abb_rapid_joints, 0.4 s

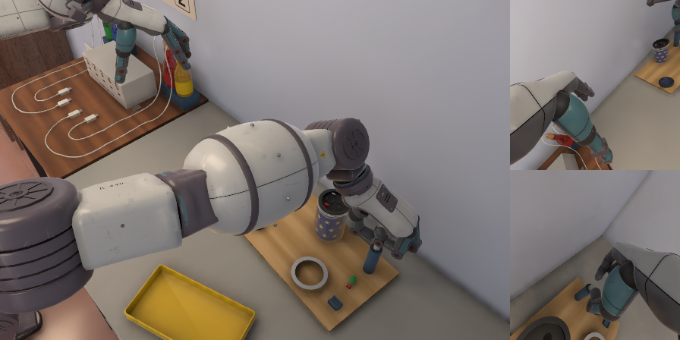R joints -37 138 57 62 75 -68 81, 977 -518 112, 0 1 -100, 57 -82 -1, 9, tips 24 37 132, 26 78 135, 8 55 90. L joints 116 23 -55 116 53 -115 70, 693 -26 275, 0 0 -100, -100 0 0, 119, tips 21 14 152, 30 -130 154, 6 -130 154. Torso joints 278. Camera 588 -840 809, 26 62 -74, 92 -39 0
T_ROB_R: MoveAbsJ [-36.8,138.2,56.9,61.6,75.0,-67.8,80.7], vmax, fine, tool0;
T_ROB_R: g_MoveTo 9.0;
T_ROB_R: Set_thumb [24.1,36.8,132.3];
T_ROB_R: Set_index [26.3,77.9,134.6];
T_ROB_R: Set_middle [8.4,54.5,90.3];
T_ROB_L: MoveAbsJ [115.9,22.9,-55.4,115.5,52.7,-115.3,70.4], vmax, fine, tool0;
T_ROB_L: g_MoveTo 119.0;
T_ROB_L: Set_thumb [21.4,13.5,151.9];
T_ROB_L: Set_index [29.9,-129.6,153.6];
T_ROB_L: Set_middle [5.8,-130.1,154.5];
Set_torso [278.2];

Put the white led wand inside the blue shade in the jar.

T_ROB_R: MoveAbsJ [-38.2,138.6,56.4,61.3,74.5,-66.4,81.9], vmax, fine, tool0;
T_ROB_R: g_MoveTo 9.8;
T_ROB_R: Set_thumb [24.0,36.5,132.9];
T_ROB_R: Set_index [26.0,80.0,135.3];
T_ROB_R: Set_middle [8.4,54.1,93.3];
